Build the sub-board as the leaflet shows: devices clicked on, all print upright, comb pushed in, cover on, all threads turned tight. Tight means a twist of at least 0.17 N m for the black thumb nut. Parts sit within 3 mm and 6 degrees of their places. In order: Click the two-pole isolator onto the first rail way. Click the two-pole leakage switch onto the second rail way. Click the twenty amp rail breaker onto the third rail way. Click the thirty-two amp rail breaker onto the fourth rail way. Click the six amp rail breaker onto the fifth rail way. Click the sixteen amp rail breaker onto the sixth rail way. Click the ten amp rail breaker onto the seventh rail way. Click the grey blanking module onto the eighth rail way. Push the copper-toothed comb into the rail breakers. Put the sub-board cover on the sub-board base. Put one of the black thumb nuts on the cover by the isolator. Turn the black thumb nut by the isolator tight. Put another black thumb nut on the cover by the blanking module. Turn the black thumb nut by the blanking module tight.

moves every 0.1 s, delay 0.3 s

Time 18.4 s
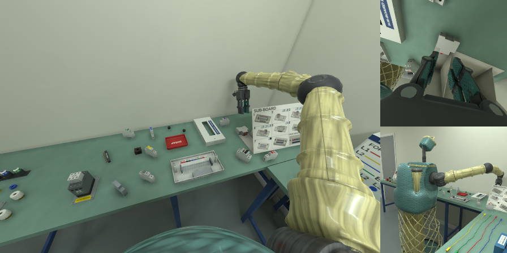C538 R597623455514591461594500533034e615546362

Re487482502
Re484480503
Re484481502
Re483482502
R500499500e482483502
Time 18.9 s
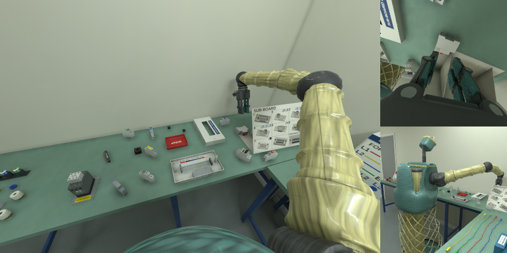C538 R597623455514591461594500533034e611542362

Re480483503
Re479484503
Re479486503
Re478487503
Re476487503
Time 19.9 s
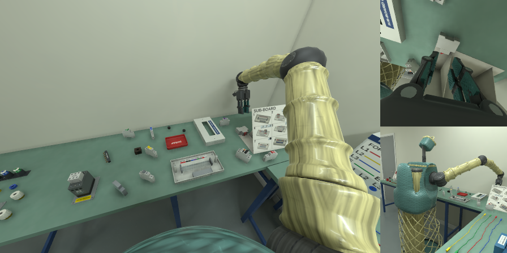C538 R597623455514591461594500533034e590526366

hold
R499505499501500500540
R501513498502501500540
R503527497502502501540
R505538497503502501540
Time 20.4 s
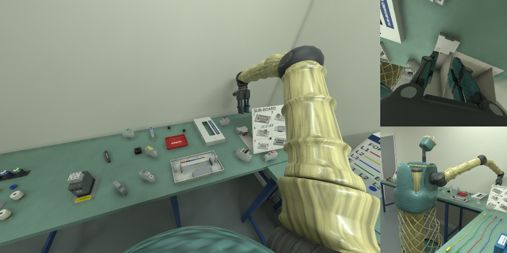C538 R597623455514591461594500533034e589525366

R506543497503502501526
R505540497504502501500
R502530497503501501500
R501517497502501501500
R500506499
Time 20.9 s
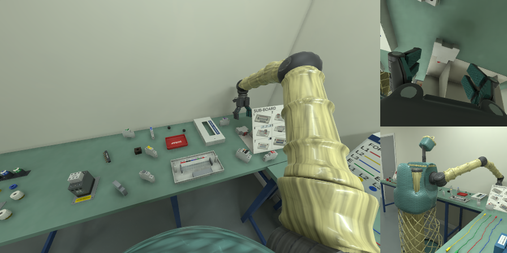C538 R599638454512593465595500531105e592531367

R500501499
hold
hold
R500506497
R501513493500500500492
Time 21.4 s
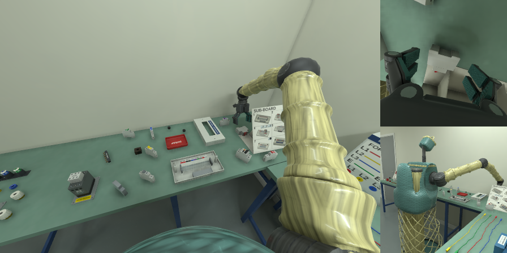C538 R600648454510594467596500529104e593534368

R502522490
R502526489500499500500
R502523491e506508500
R501516493
R500508496
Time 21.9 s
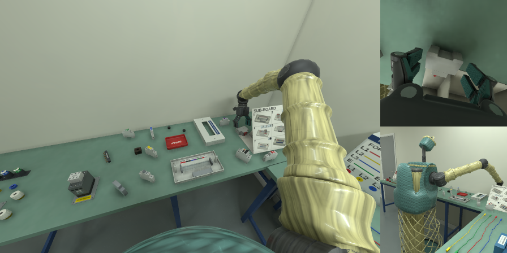C538 R601653451510594467596500529096e594535368

hold
hold
R500499499500500500476
hold
hold
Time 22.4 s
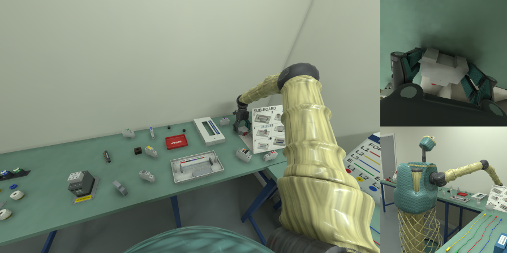C538 R601661448510594467595500530096e596538368

R499499500
hold
hold
hold
hold
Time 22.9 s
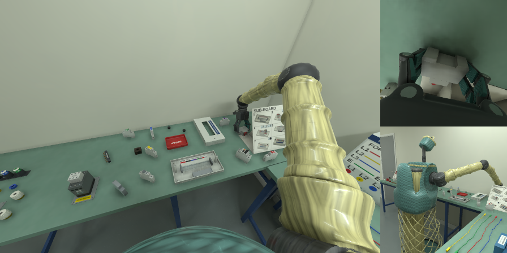C538 R601661448510594467595500530083e596538368

R499491499
R496484498501502500500
R483483495501510500500
R470487491501518500500
R460493489500523500500
R458498489499525500500
R465505489499522500500e493495500
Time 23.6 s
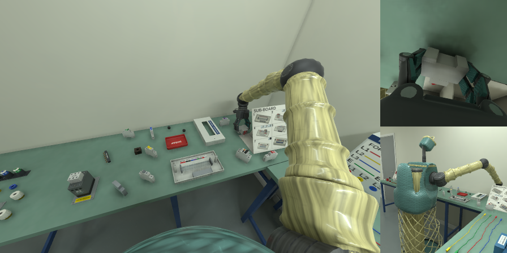C538 R599657447508594468597500524083e595534367

R474509492499516500500e497500501
R486512495499509501500
R495512499
R499508500
hold
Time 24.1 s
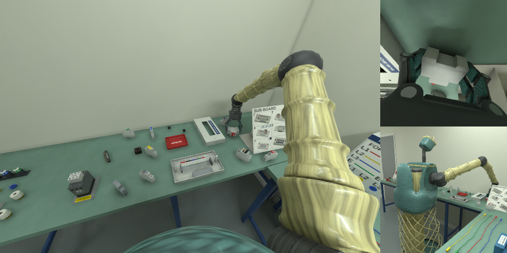C538 R580658442495594467599499484083e591529367

hold
hold
hold
hold
R500500499500500499514
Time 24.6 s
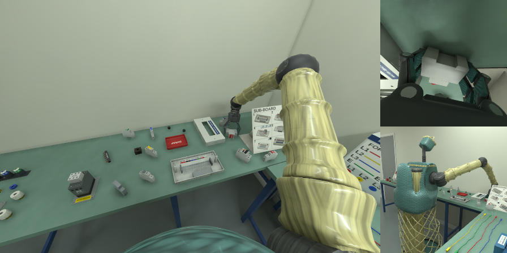C538 R579661442493594466598500481083e591531368

hold
hold
R499499500
R499494500
R499486500
R499471499
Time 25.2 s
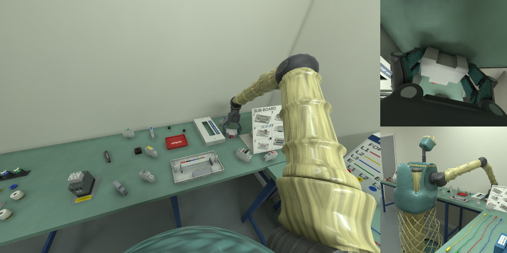C538 R579662441494594466598500482097e591531368

R499455499
R499442500501499501500
R498437501502496501500
R496446505506485503471e509472480
R492465512512469506500e517483482
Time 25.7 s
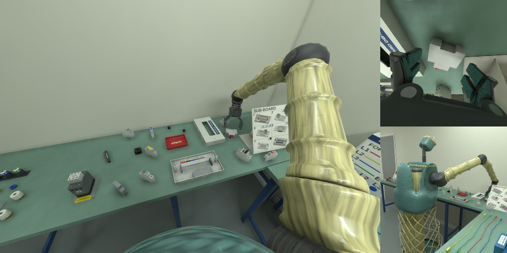C538 R579650441494594467598500482097e591524364

R490484515515458508500
R490495514516453506500
R491500509516452503500
R492499503516452501500
R494499498514452499500e526496483
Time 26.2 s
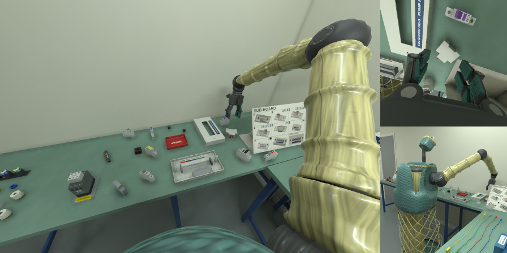C538 R575626447497599483594508533068e598511354

R495499494513452496500e526496482
R496500490513452493500e524494481
R497500486512453491500
R498499482511455489500
R500499479509458488500
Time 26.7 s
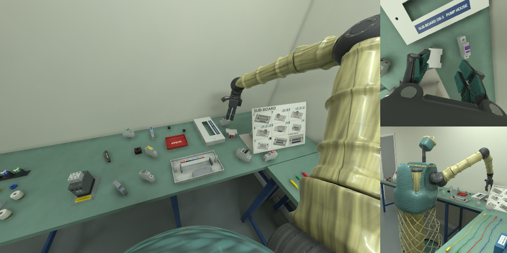C538 R572626448502600508539492592068e610508346

R500499478508462487500e513489480
R502500478507466487500e510489481
R502500477507469487500e505486482
R502499476506472486500e501484483
R502499476505474486500e499484484
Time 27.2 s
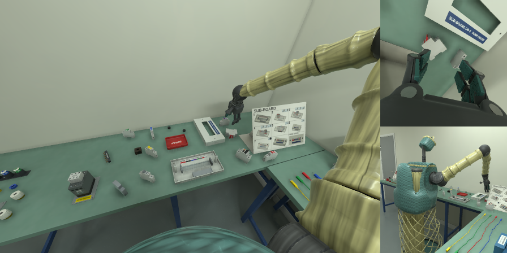C538 R572626437506594534449474582068e619502335

R502499476505476486500e499485485
R504502476505477486500e500488487
R505506479504479486500e502493491
R505513487503482488500
R504521499502487491500
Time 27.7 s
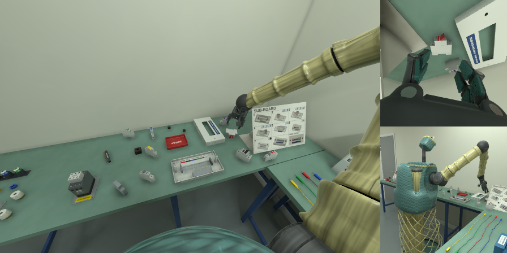C538 R574626424509587548411485543068e620495326

R505527509501493495500
R504529516501497498500
R504525516e505524519
R502519513e504520515
R501512508e503513509
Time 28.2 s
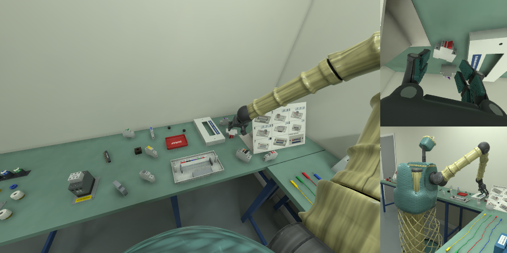C538 R576637422510583555402500518068e622497328

Re501506504
hold
hold
hold
R497504502500500500487
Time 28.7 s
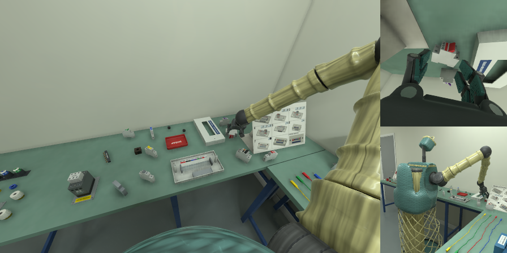C538 R577644427510583555402500518068e623506335

R495509505
R497516509
R500520511
R501517511e499516513
R501512508e501512508
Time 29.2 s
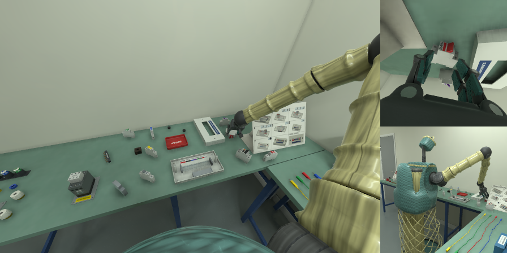C538 R576647428510583555402500518055e622507337

Re501507504
R499500500
R499499499
R500500499500500500479
R500500500
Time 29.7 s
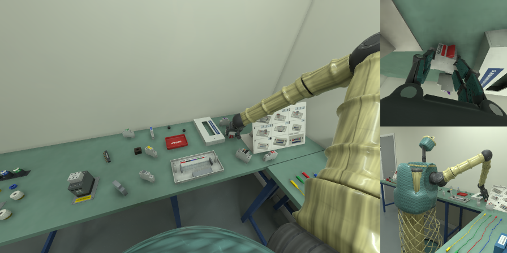C538 R576654433510583555402500518055e621514342

hold
hold
hold
hold
hold
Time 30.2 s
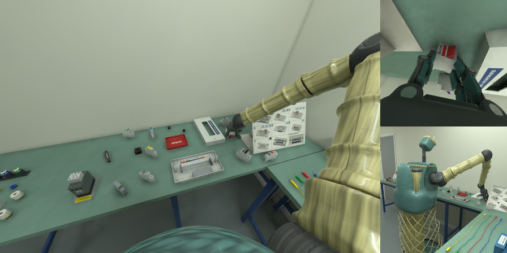C538 R576654433510583555402500518044e621514342

hold
R499500500
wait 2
R499491500
R499480500e496485491
R499462500e491471484
R499447499e484459477
R499439499500502500500e480453472
R498441500500506501500e480458472
R498452501502518506500e487472480
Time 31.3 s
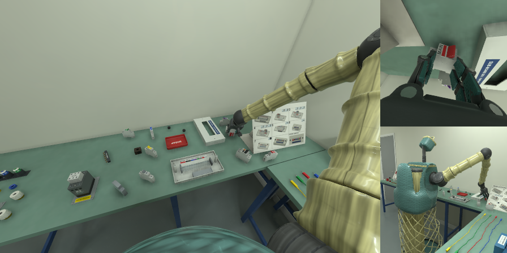C538 R576646433510583555402500518044e619507338

R498468502504531512500e494486490
R499484502505540515500e496497500
R498494502507543516500e494503508
R497498502510543516500e491504511
R497499501511543515500
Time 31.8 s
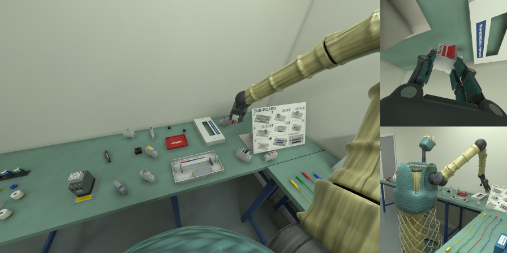C537 R576619433516583554410489543044e612489327

R497499500512543515500e487503513
R497499501514543514500e488504513
R498499501516543513500
R497499501518543513500e483502513
R496498501520542512500
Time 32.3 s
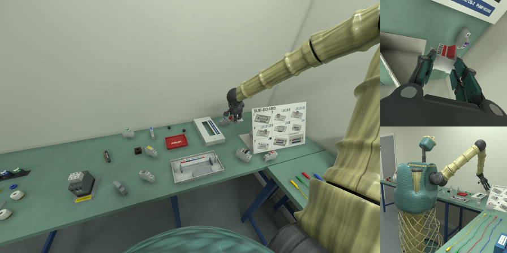C538 R575618434532582548476458588044e607491332

R497498501521541511500e482503513
R498499501523541511500
R498500501524540511500e482504512
R497498501525539509500e481504512
R497498501527538509500
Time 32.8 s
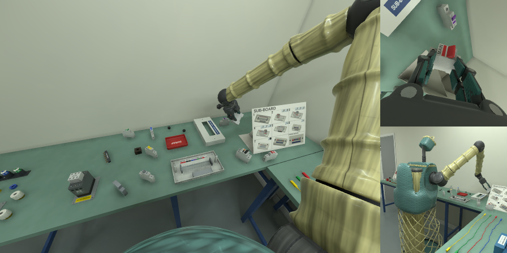C538 R574618435549577542552436556044e598492339

R497499500529537508500e479503512
R497498500530537507500
R497498501531536507500e478505512
R497499502533534506500
R498504501534533505500e478509514
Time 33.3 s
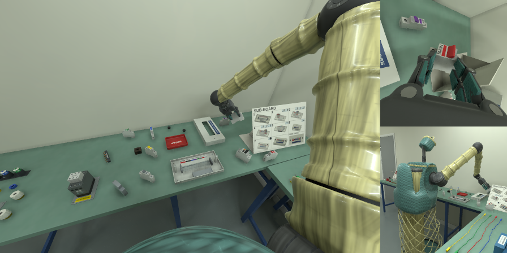C538 R573617435562570536578440482044e587494345

R497510501532530505500e480513516
R498526500523521503500e482520520
R499541500513511501500e484526523
R500547500506504500500e487529523
R500544500e490527520
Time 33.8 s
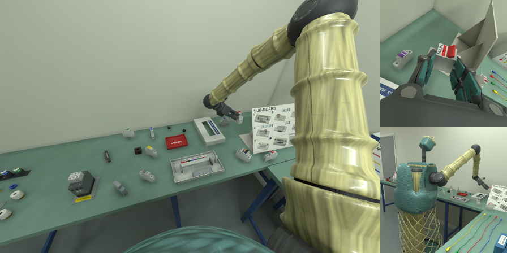C538 R571620436576558529543489410044e576498353

R500533499e494522515
R499522499
R499510499
hold
R500499499
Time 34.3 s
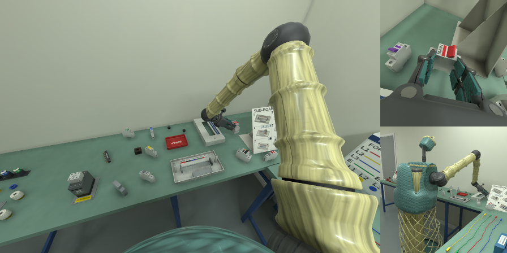C538 R571642436578555528533500406044e569513364

hold
hold
hold
R499506499
R499513499
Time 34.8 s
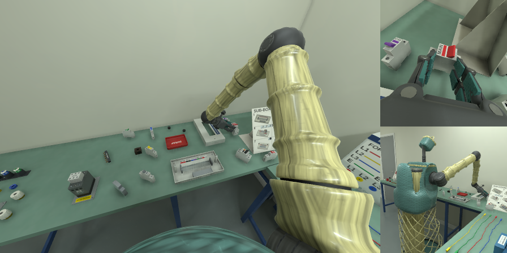C538 R571645436578556528533500406044e568515365

R499517500
R500515501
R500509499e501508504
hold
hold
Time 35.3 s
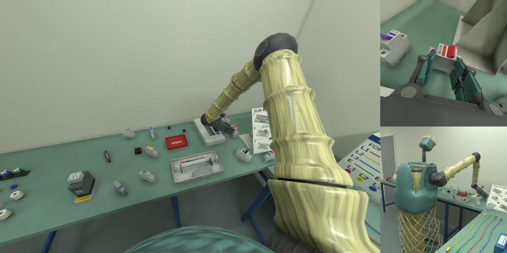C538 R571651436578556528533500406044e567518367

hold
R499499500500500500515
hold
hold
hold
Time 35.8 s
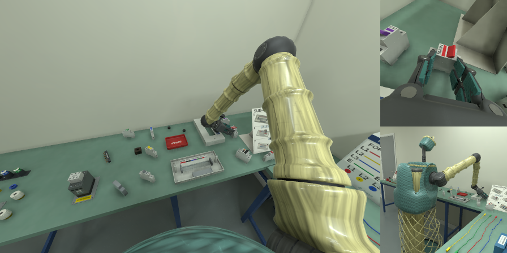C538 R571653436578556528533500406044e567520368

hold
hold
R500492500
R500481500
R499466499e507477486
R499458499498499500509e510473482
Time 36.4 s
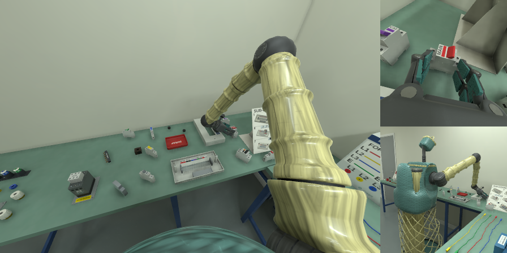C538 R571653436578556528533500406059e567520368

R500465499489492498500e512477484
R502479500478485497500
R502491501471479496500
R502496501467476496500e514495494
R502498500466474495500e517498495
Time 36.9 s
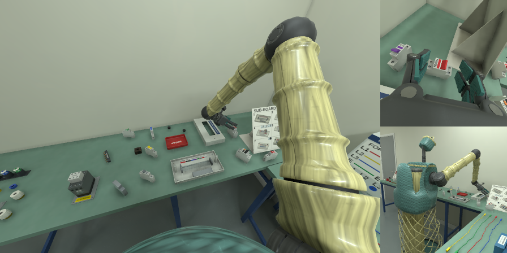C537 R571636436577557528538493408068e571508361

R502498500467472496500
R501499500467472497500e517498494
R501498501468471497500
R501498501469470497500e518501494
R502498500470469497500
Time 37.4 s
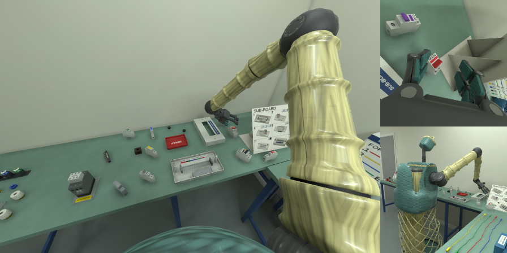C538 R573634436570567525569445454068e579505357

R502498500471468497500e519502495
R502498500472468498500
R501499500472468498500e520503495
R501499500473467498500
R501498500474466499500e521505494
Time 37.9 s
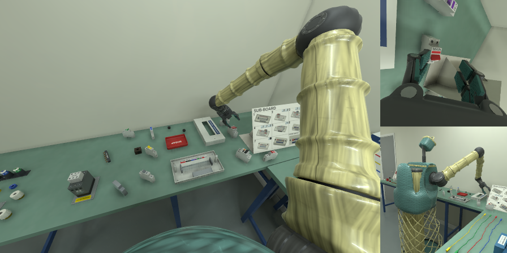C538 R573632437562576522568435533068e589505354

R502498500475465499500
R502498500476464499500e522507494
R501498500477464500500
R503501501479466500500
R505504501482469500500e518511497
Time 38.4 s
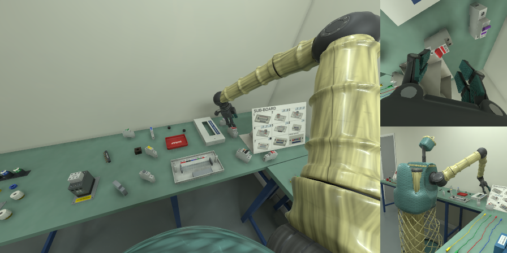C538 R575632437552584518525465590068e599508351

R505510501488480500500e514513500
R506513502495492500500
R504509502499498500500
hold
hold
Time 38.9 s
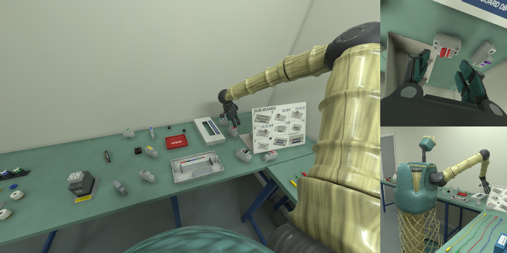C538 R577634438543589515470499595068e609513350

hold
hold
R500505501
R501511502500499500487
R504518503
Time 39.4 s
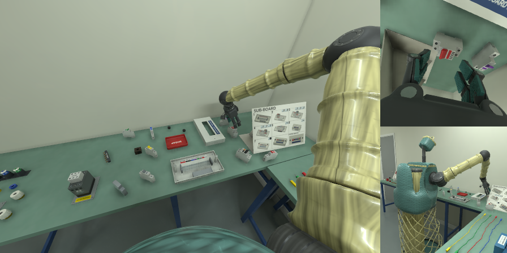C538 R578636438543589515468500595068e610514350

R508521503e501512507
R508519503e503512506
R506513502
R503505500
hold
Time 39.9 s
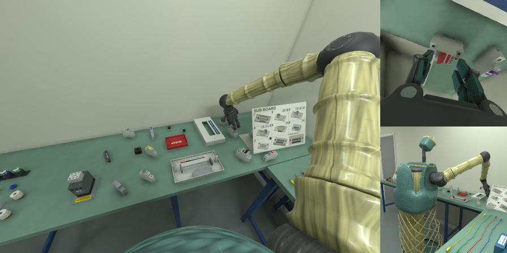C538 R580643440543589515467500594055e609518353

hold
R500500500500500500479
hold
hold
hold
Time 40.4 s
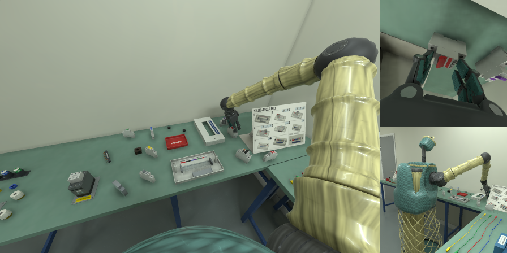C538 R582647440543589515467500594055e610520354

hold
hold
R499491499
R499480499
R499463500e506485487
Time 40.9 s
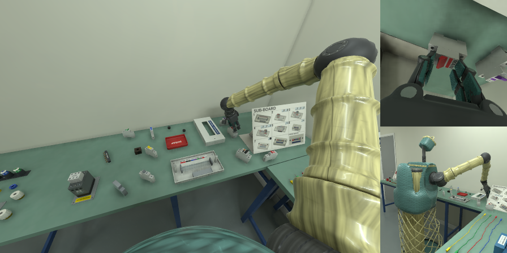C538 R582647440543589515467500594044e609520354

R497449498e510480481
R492444493503500503500e515477474
R484447487506499506500e520476469
R472462477510497511500e529483465
R460478468514496516500e536492464
